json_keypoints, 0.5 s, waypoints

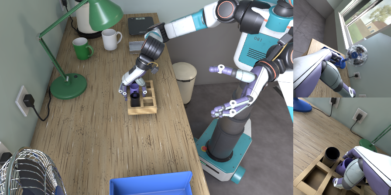R 485 -342 62, 3 22 -98, 72 -68 -13, 58, tips 15 11 123, 20 85 123, 3 85 123, -12 84 120, -28 83 106. L 531 -15 341, 57 -82 -6, -75 -55 36, 93, tips 15 10 122, 21 -103 119, 4 -105 123, -13 -106 119, -28 -102 98. Camera 939 93 725, -53 -43 -73, -63 78 0
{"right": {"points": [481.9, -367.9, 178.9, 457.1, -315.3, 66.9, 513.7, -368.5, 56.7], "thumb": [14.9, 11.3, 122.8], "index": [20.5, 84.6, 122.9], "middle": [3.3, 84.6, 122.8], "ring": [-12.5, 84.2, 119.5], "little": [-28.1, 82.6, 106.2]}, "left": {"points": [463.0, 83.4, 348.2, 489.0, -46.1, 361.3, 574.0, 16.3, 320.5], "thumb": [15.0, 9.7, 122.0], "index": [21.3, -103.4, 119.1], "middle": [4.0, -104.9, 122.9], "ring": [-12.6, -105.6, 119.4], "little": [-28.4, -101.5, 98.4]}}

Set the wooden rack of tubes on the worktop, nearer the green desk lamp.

{"right": {"points": [409.5, -452.9, 178.9, 389.1, -405.0, 66.1, 435.6, -448.9, 57.5], "thumb": [15.5, 54.2, 106.8], "index": [21.2, 58.7, 120.8], "middle": [4.1, 67.8, 119.7], "ring": [-11.8, 77.2, 119.2], "little": [-27.7, 84.8, 106.0]}, "left": {"points": [462.5, 84.2, 347.8, 488.4, -45.3, 360.8, 573.5, 17.1, 320.0]}}
